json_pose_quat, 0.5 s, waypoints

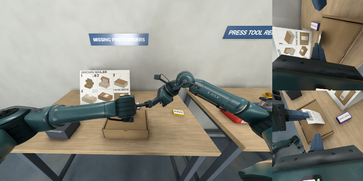R 474 -186 186, 30 54 -78, 87 -50 -1, 0. L 493 -81 166, 72 -18 -67, -64 19 -74, 0. Base. Camera 118 -22 489, 85 -21 -48, -24 -97 0
{"right": {"position": [0.474, -0.186, 0.186], "rotation": [0.167, -0.817, -0.473, -0.283], "gripper": 0.000}, "left": {"position": [0.493, -0.081, 0.166], "rotation": [0.254, -0.552, 0.728, -0.319], "gripper": 0.000}, "base": [0.000, 0.000, 0.000]}

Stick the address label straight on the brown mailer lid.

{"right": {"position": [0.509, -0.149, 0.160]}, "left": {"position": [0.474, -0.076, 0.130]}}
